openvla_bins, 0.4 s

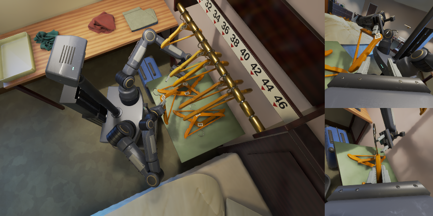R 5 -41 1033, 45 -62 64, 70 -21 -68, 14. L 58 -184 1110, -55 82 -13, -81 -57 -17, 50. Base. Camera 1966, -4 -32 -95

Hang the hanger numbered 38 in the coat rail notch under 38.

138 94 109 164 122 173 0 136 112 145 148 117 76 118 128 128 128
